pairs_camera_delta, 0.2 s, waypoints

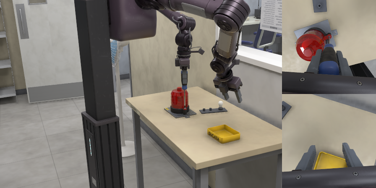R 409 19 1598, 40 70 59, 70 18 -69, 55. L 220 -68 1818, 5 95 31, -5 31 -95, 29. Base. Camera 1476, -5 -95 -31

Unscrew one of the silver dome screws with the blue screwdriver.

R: position x=+1 y=+1 z=+0 | L: position x=+0 y=+3 z=+0 rotation rx=-2.8 ry=-49.6 rz=-16.4 grip=-29 | base forward=+0 left=-1 turn_left=+0.0
